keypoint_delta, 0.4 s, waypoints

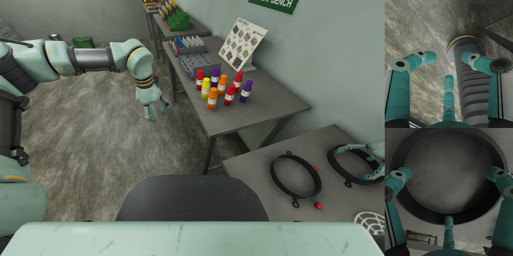R 740 546 234, 0 100 0, -97 0 -23, 126, tips 0 -71 147, 61 35 147, -62 36 147. L -165 407 398, 0 100 0, 93 0 36, 48, tips 0 32 146, 28 -16 146, -28 -16 147. Base. Head 0 52. Camera 582, 0 79 62, 100 0 0

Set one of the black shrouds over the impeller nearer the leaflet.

R499509500505500502497502497t500501500i501500500m500500500 L500500500504500501495500498t500499500i500500500m500500500 B500500500
